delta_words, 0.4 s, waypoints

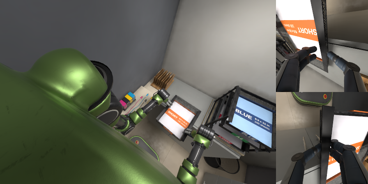R 401 832 132, -25 91 32, -74 -40 54, 0, tips 0 -6 143, 12 11 143, -12 8 145. L 285 796 382, 59 80 -13, -48 48 73, 28, tips 0 23 146, 12 -22 147, -12 -22 146. Base. Camera 857, 0 84 55, 100 0 0

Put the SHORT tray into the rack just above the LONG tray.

R up 1 tipaway 0t500518490i500480488m500481490 L right 3 down 17 near 2 tipnear 1 ccw 1 close 4t500496500i500504500m500504500 B500500500
